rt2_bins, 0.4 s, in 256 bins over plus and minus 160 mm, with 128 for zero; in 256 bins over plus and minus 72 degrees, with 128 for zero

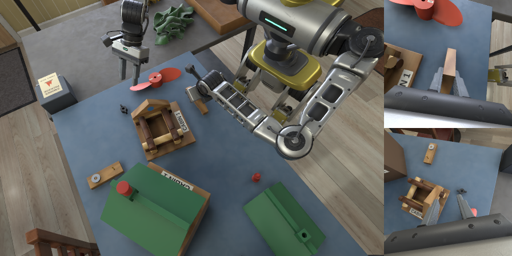R 489 -277 184, 48 13 -87, 26 -97 0, 42. L 303 -143 44, -12 -48 -87, -97 25 0, 23. Base. Camera 673 261 771, -31 -37 -88, -72 69 -4

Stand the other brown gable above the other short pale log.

0 128 128 128 128 128 128 157 133 132 151 128 128 139 255 128 128 128
